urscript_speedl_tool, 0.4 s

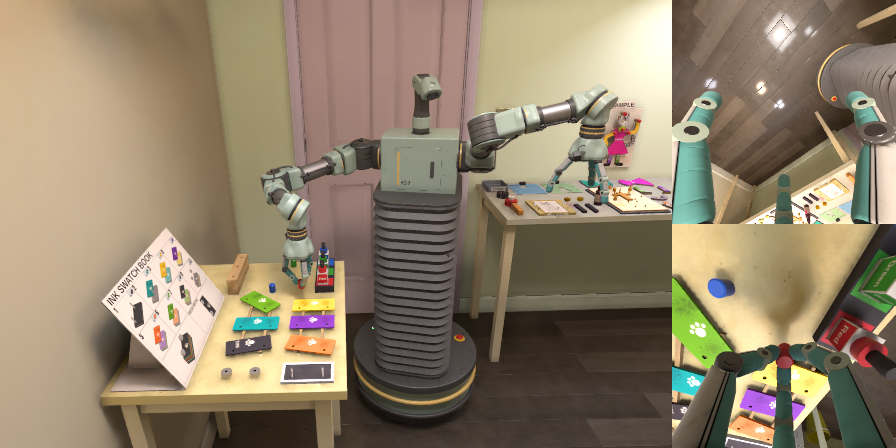R -137 717 1238, 0 100 0, 99 0 -11, 14, tips 0 -14 146, 13 8 146, -14 8 146. L 674 441 1216, 0 100 0, -97 0 25, 142, tips 0 82 147, 71 -41 147, -71 -41 147. Base. Camera 777, -1 39 92, 100 4 0

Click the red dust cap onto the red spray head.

speedl(in_tool([0.085, 0.091, -0.143, 0.00, 0.00, 0.00]), a=5) # right
rq_move(255) # right
set_thumb([0.000, 0.000, 0.000]) # right
set_index([0.000, 0.000, 0.000]) # right
set_middle([0.000, 0.000, 0.000]) # right
speedl(in_tool([0.000, 0.000, 0.000, 0.00, 0.00, 0.00]), a=5) # left
rq_move(0) # left
set_thumb([0.000, 0.000, 0.000]) # left
set_index([0.000, 0.000, 0.000]) # left
set_middle([0.000, 0.000, 0.000]) # left
set_base([0.000, 0.000, 0.000])
